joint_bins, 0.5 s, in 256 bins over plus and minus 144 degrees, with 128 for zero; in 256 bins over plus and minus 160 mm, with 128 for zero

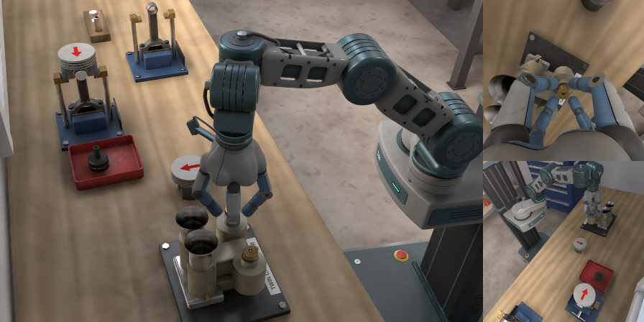R joints -64 62 45 45 -71 90 -99, 576 234 132, 0 -1 -100, -99 15 0, 34, tips 0 -27 157, 26 0 158, 0 27 158, -26 0 157. Torso joints 537. Camera 712 950 875, -16 -74 -65, -98 18 3

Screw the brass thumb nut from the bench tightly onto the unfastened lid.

128 128 128 128 128 128 128 34 128 134 128 122 128 128 128 122 128 134 128 128 128
